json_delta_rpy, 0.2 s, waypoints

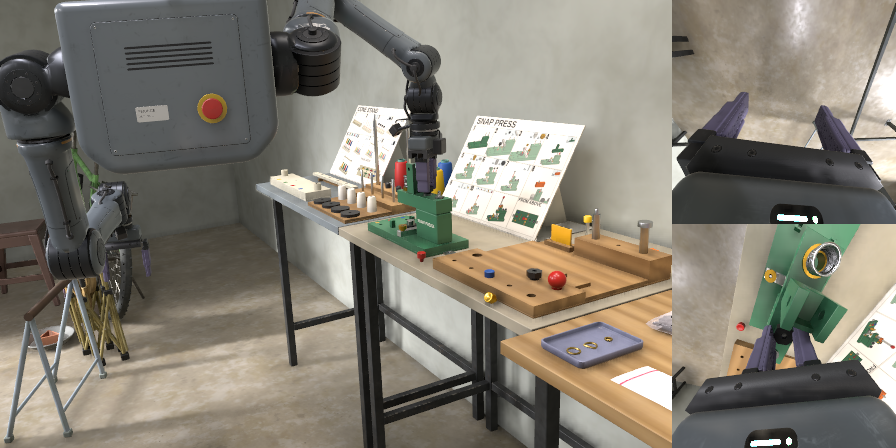R 265 -534 951, 1 0 -100, 73 -68 0, 27. L 470 220 760, 0 0 -100, 0 100 0, 94. Base. Camera -1126 -71 1268, 95 -16 -26, -19 -98 -7

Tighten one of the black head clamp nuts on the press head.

{"right": {"position": {"x": -4.1, "y": 1.7, "z": 0.7}, "rotation": {"roll": 0.3, "pitch": 0.7, "yaw": -16.7}, "grip": 0.00}, "left": {"position": {"x": -1.3, "y": 0.7, "z": -0.3}, "rotation": {"roll": 0.0, "pitch": 0.1, "yaw": 0.0}}, "base": {"forward": -0.1, "left": 0.0, "turn_left": 0.0}}
